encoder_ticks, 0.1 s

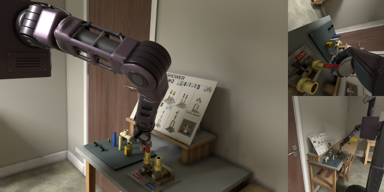R joints 68 64 -117 107 -10 -6 28, 431 -194 125, 55 -4 -83, 7 100 0, 10, tips 12 28 104, 20 50 106, 6 51 105, -9 35 49, -18 34 45. Torso joints 833. Base. Camera -124 -842 513, 61 76 -23, 79 -62 6
2821,2774,711,3267,1934,1982,2365,10,12,28,104,20,50,106,6,51,105,-9,35,49,-18,34,45,833,0,0,2048

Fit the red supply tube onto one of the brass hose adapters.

2810,2776,723,3266,1928,1983,2364,0,13,35,102,20,48,105,5,46,104,-9,36,49,-18,34,45,833,0,0,2048
